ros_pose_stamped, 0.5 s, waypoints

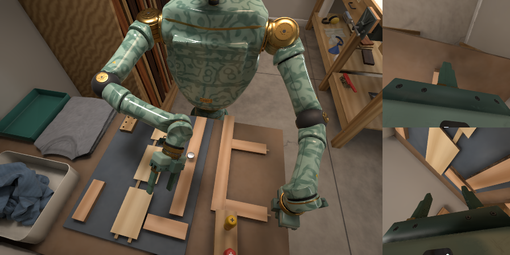R 604 -65 941, 73 -17 -66, -49 54 -68, 72. L 574 338 846, 1 5 -100, 100 1 1, 0. Base. Camera 791 106 1569, -57 -17 -80, -24 97 -3
right_pose: {position: {x: 0.6039, y: -0.0653, z: 0.9405}, orientation: {x: -0.402, y: 0.818, z: -0.259, w: 0.319}}
right_gripper: {position: 0.0719}
left_pose: {position: {x: 0.5741, y: 0.3377, z: 0.8463}, orientation: {x: -0.702, y: -0.712, z: -0.021, w: 0.016}}
left_gripper: {position: 0.0000}
base: {forward: 0.0000, left: 0.0000, turn_left: 0.000}

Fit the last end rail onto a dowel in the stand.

right_pose: {position: {x: 0.6360, y: -0.2544, z: 0.9431}, orientation: {x: -0.141, y: 0.912, z: -0.134, w: 0.362}}
